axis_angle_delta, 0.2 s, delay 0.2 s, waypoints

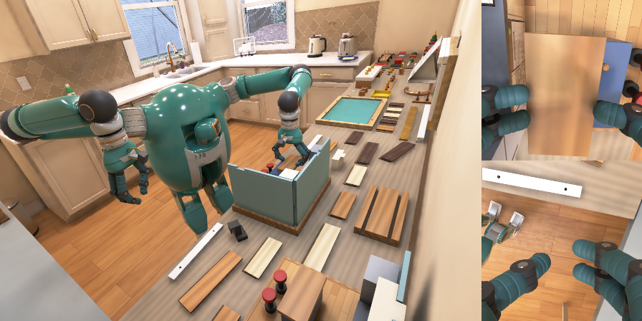R 404 -358 276, 1 1 -100, 49 -87 0, 18, tips 0 -18 146, 12 17 147, -12 17 146. L 455 165 134, -1 -1 -100, -96 -27 1, 49, tips 0 33 132, 12 -33 133, -12 -33 133. Base. Camera 994 -436 639, -71 49 -51, 63 77 -13

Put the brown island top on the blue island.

right position: 0.0 0.0 0.0; rotation: -0.83 -0.56 -0.05 0.4; gripper: 1.9; thumb: 0.0 0.0 0.0; index: 0.0 -0.1 -0.1; middle: 0.0 0.0 0.0
left position: -0.5 -0.2 0.0; rotation: -0.97 0.05 -0.25 0.4; gripper: 3.4; thumb: 0.0 -0.6 -0.2; index: 0.0 0.5 -0.1; middle: 0.0 0.5 -0.2
base: 0.0 0.0 0.0
